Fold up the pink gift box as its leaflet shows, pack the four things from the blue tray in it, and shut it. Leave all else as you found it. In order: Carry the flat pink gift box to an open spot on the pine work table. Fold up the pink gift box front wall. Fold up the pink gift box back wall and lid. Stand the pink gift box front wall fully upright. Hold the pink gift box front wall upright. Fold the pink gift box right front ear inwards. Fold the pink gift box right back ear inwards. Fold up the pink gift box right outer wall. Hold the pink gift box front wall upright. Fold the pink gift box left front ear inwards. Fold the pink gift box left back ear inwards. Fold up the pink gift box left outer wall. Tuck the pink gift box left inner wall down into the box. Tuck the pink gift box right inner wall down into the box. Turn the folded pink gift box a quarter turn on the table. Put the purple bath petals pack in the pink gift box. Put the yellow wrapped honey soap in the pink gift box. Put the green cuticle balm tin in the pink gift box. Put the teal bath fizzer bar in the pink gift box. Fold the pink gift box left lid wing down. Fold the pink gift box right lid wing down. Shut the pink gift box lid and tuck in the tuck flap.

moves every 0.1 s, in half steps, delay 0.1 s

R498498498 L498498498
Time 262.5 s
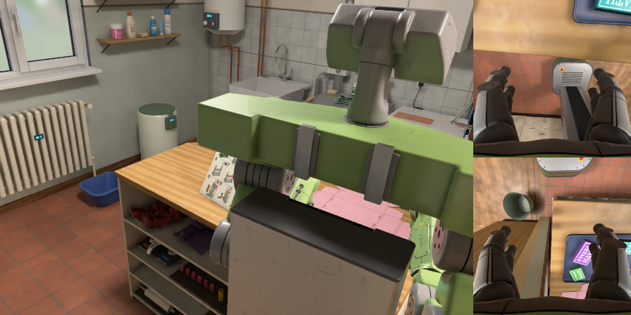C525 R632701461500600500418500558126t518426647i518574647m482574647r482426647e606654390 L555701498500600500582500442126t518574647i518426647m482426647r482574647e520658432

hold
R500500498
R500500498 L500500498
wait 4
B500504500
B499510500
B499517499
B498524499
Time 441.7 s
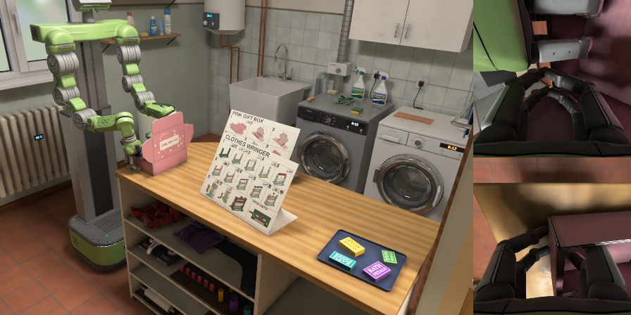C525 R382721673517598509560483578008t518488642i518512643m482512643r482490642e309674709 L397705663467570437551570550000t519497641i518490648m482491648r482501644e373663765

R499498504m500491497r500507499 L500470508t500511505i500504497m500502498r500506502
R497496503t500499502i500498500m500497499r500501501 L510472521t500514505i500497499m500496499r500511503
Rt500492503i500508503m500507502r500492503 L519480533t500511504m500497499r500509502
R500496502t500489503i500511503m500511503r500488504 L525486536t500508502i500494500m500494500r500508501
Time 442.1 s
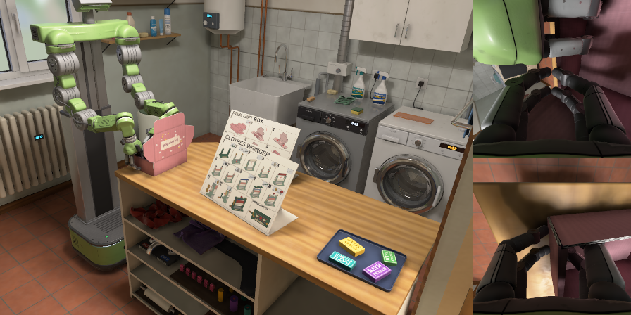C525 R382721673516598509560483578010t518486644i518513644m482513644r482488644e309673709 L399700666467570437551570550006t519511646i518489647m482489646r482510646e373662767

R500496502t500491502i500510502m500511502r500488503 L520488529
Ri500506501m500506501r500493501 L511496517
hold
hold
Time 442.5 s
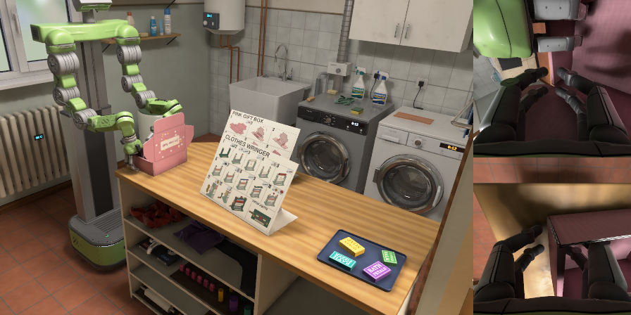C525 R382721673516598509560483578029t518477646i518522646m482523646r482477647e309673709 L402699670467570437551570550014t519515647i518485647m482485647r482515647e374662769

L498500502
hold
L499498504t500501500i500499500m500499500r500501500
L512498521510500494500
R500498502 L527496545523498489500i500499500m500499500r500501500
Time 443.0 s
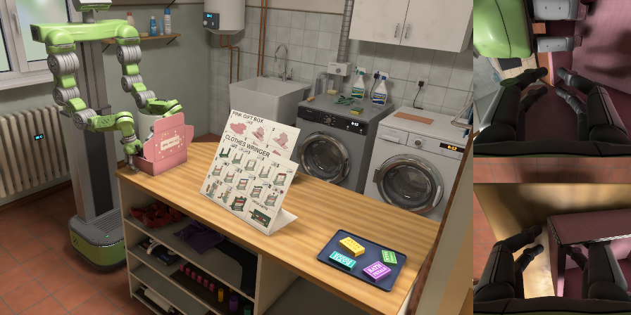C525 R382721673517598509560483578029t518477646i518523646m482523646r482477646e309673709 L402699670467570437551569551015t519515647i518485647m482485647r482515647e374662769

R502474498499498504500 L541496571537496482500t500502500i500498500m500498500r500502500e508486500
R507446495498498508500 L551496592548496478500t500501500i500499500m500499500r500501500e512484494
R512424492495498511500e539462480 L560496604555496474500t500504500i500496500m500496500r500504500e512474491
R512420491497496514500t500501500i500499500m500499500r500501500e527482488 L565498609558494472500t500501500i500499500m500499500r500501500e510464490
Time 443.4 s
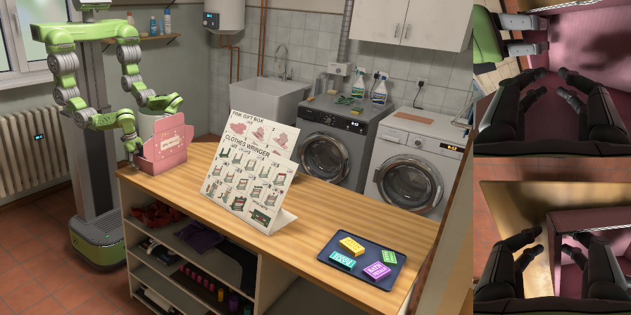C525 R383715672514599509560484579029t518477646i518523646m482523646r482477646e311670708 L410699683477586454557550565018t519517647i518484647m482484647r482516647e375660769

R512432491497496512500t500503499i500496499m500496499r500504499e530492484 L564500605558494472500t500504500i500495500m500495500r500505500e511468488
R512448492498498510500t500501500i500499500m500499500r500501500 L558502597553494475500
R511470496498500508500t500501500i500498500m500498500r500502500 L540520569539496482500i500497500m500497500r500503500
R511488498497500505500t500510497i500485495m500485495r500515495 L520542537523498491500
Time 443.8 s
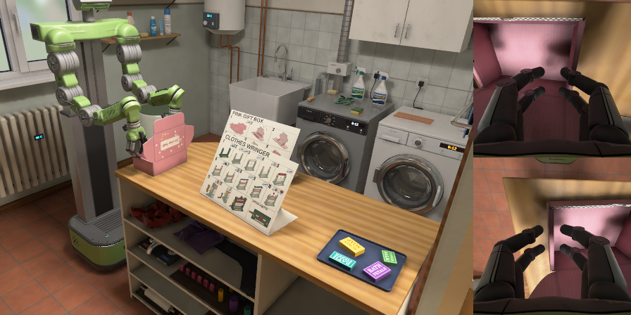C525 R386701670506600506559492580025t518479646i518521646m482521646r482479646e320664704 L425699707497600493559507580027t519521647i518479647m482479647r482521647e376654768

R511498498495500503500t500503500i500497500m500497500r500503500 L505554515509500496500
R509498498495500503500t500503501i500498501m500498501r500502501 L501548506t500498500i500502500m500502500r500498500
R509498498t500501502i500500503m500501503r500500503 L498532502t500496499i500505499m500504499r500495499
R511498498497500503500t500503501m500498501 L498512502500500498500t500498500i500502500m500501500r500498500
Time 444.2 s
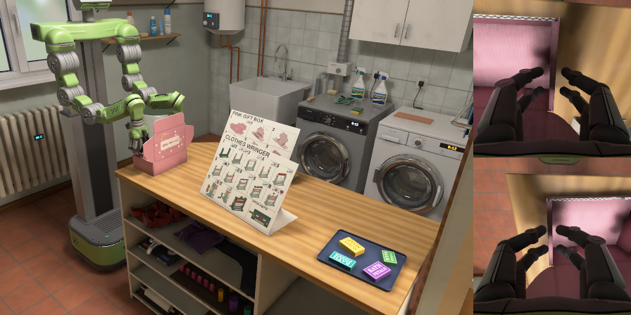C525 R388700670503600504559495580015t518484646i518515645m482515645r482485645e323663704 L426709710499600500559501581027t519521647i518479647m482479647r482521647e376657768

R511498498495500503500t500505500i500496500m500496500r500504500 Lt500498499i500503499m500502499r500497499
R510500500t500506498i500492497m500492497r500509497 L498498502t500490497i500514495m500514495r500486495
R508504500496500501500t500515493i500479490m500479490r500522490 L498500502t500496500i500504500m500503500r500496500
R508508500t500503501i500498501m500498501r500502501 Lt500498501i500502501m500501501r500498501
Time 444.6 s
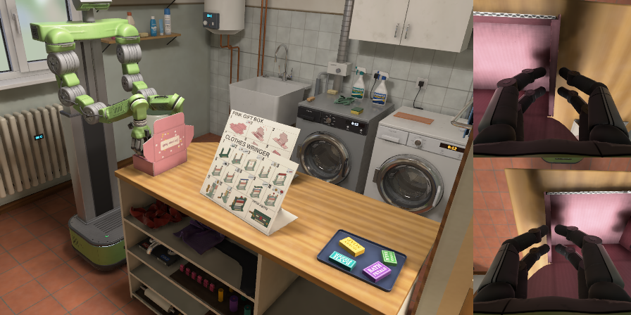C525 R391700669501600501559498580001t518491645i518508645m482509645r482492645e326662703 L426710711500600500559500581009t519513645i518488644m482487644r482512644e376658768

R504514499498500502500t500500502i500501503m500501503r500500502 Lt500499500i500502500m500501500r500498500
R502520500t500501502i500500502m500500502r500501502 Lt500485493i500522489m500522490r500478489
R498522502t500504500i500497500m500496500r500503500 L500500502t500500501i500499501m500498501r500501501
R498522502t500511495i500484492m500484492r500516492 Lt500497499i500505498m500503499r500495498
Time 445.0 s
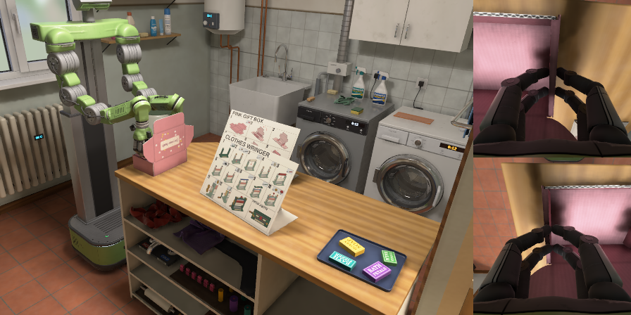C525 R392703669500600500559500580000t518493646i518507647m482508647r482493647e327663703 L426711711500600500559500581005t519511645i518490645m482489644r482510645e376658768

R497530503t500522487i500468479m500468479r500531479 Lt500485493i500522489m500521490r500478489
R497538505t500530479i500457465m500458466r500541466 Lt500473484i500537475m500536477r500463475
R499538506t500528481i500458466m500459467r500540468 L501500496t500472482i500539472m500537474r500460471
Rm500459468 Lr500461472
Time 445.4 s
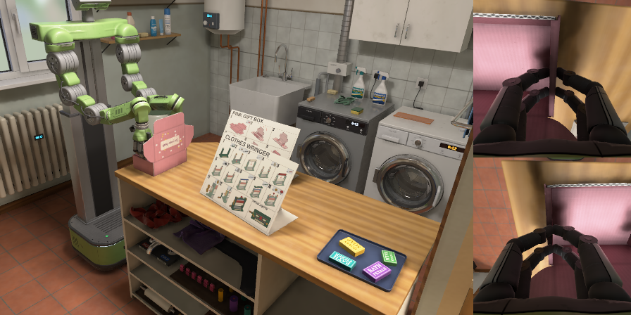C525 R392704668500600499559501581000t519497644i518506646m482506646r482497644e327664703 L426711711500600500559500581004t519510645i518491645m482491644r482510645e376658768

R500526508t499526483r500538470 Lm500536475
R500514510
R498502508
R498492508t500526483
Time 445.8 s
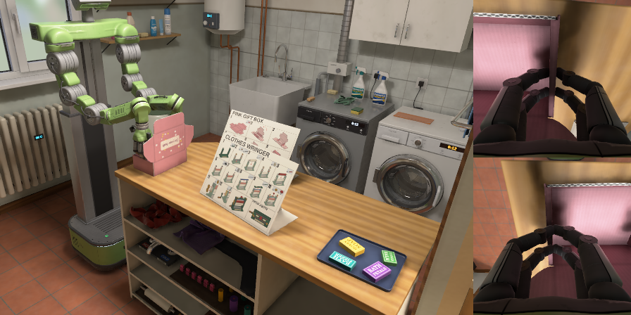C525 R392704668500600499559501581000t518498643i518506646m482506646r482497644e327664703 L426711711500600500559500581003t519510645i518491645m482491644r482509645e376659768

R497484505t500521487i500464474m500465475r500532477
R497480503t500508496i500481490m500482491r500515492
R495482503t500493502i500502499m500503500r500495501
R498484502t500494502i500503500m500503501r500494502
